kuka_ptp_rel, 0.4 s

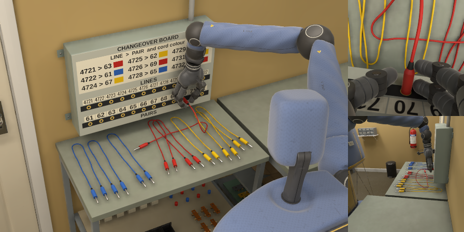R joints 113 31 -120 79 -71 17 43, 955 -271 132, 14 1 -99, -7 100 0, 22, tips 0 -23 176, 15 21 178, -15 21 178. Torso joints 596. Base. Camera -484 616 1312, 69 -40 -60, -48 -88 3

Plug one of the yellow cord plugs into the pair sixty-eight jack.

PTP_REL {A1 2.44, A2 0.99, A3 -0.53, A4 3.06, A5 -0.86, A6 1.42, A7 -1.57}
GRIP(21.6)
SET_thumb({thumb_x 0.0, thumb_y 1.4, thumb_z 0.7})
SET_middle({middle_x 0.0, middle_y -1.0, middle_z 0.0})
SET_torso({t1 1.6})
